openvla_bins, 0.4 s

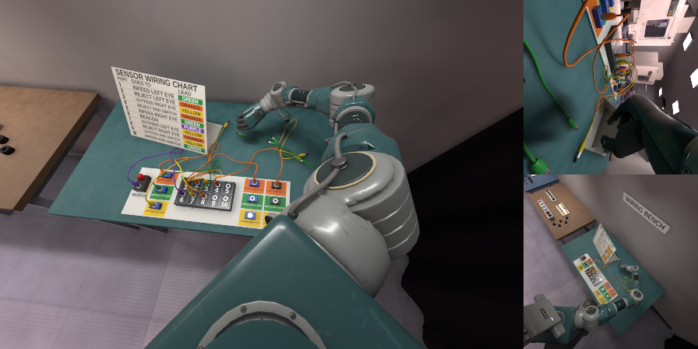R -94 -231 806, -68 -4 73, -47 79 -40, 11, tips 15 28 124, 15 65 126, 6 43 74, -10 40 66, -21 39 59. Base. Head -44 64. Camera 721, 0 -44 -90

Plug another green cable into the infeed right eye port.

130 131 136 131 125 122 30 128 128 128 128 128 128 128 128 128 128 128 128 128 128 128 128 128 128 128 128
